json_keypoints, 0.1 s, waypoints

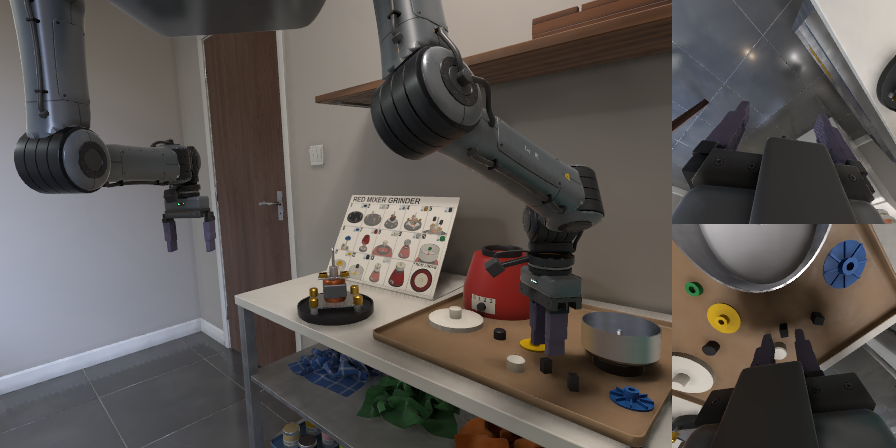R 84 -490 58, 0 0 -100, -99 -11 0, 31. L 381 234 189, 0 0 -100, -15 -99 0, 94. Base. Camera -559 -178 365, 99 5 -14, 5 -100 -5
{"right": {"points": [84.7, -489.7, 177.9, 109.9, -487.0, 57.9, 59.0, -492.5, 58.0]}, "left": {"points": [381.2, 233.7, 308.8, 372.2, 177.3, 188.9, 389.7, 289.9, 188.7]}, "base": [0.0, 0.0, 0.000]}

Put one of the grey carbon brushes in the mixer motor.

{"right": {"points": [85.1, -489.0, 179.3, 110.3, -486.9, 59.2, 59.2, -491.7, 59.4]}, "left": {"points": [381.6, 233.6, 308.6, 373.1, 177.3, 188.6, 390.0, 290.0, 188.6]}, "base": [-0.2, -0.3, 0.000]}
